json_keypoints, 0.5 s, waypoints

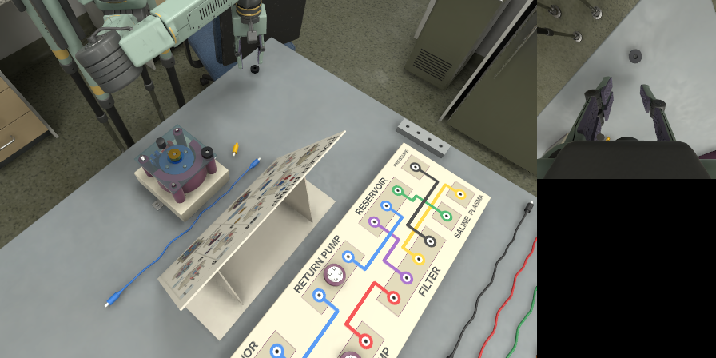R 536 166 95, 0 0 -100, 64 77 0, 45. Base. Camera 1075 -373 783, -30 37 -88, 74 67 3
{"arm": {"points": [535.9, 166.3, 214.6, 515.3, 140.9, 94.6, 556.9, 190.5, 94.5]}, "base": [0.0, 0.0, 0.000]}

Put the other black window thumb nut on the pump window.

{"arm": {"points": [514.2, 205.4, 180.6, 497.5, 178.0, 60.5, 530.3, 233.9, 60.6]}, "base": [0.2, 0.2, 0.000]}
